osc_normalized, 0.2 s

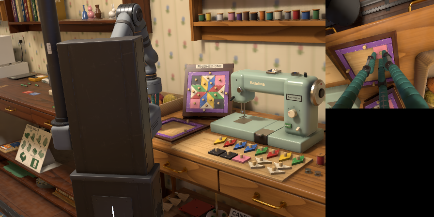R 529 55 817, 1 0 -100, 6 100 0, 22. Base. Camera -1140 -461 1376, 93 26 -28, 25 -97 -8

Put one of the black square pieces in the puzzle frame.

[-0.086, -0.110, 0.048, 0.000, 0.000, 0.000, 0.66, 0.000, 0.000, 0.000]
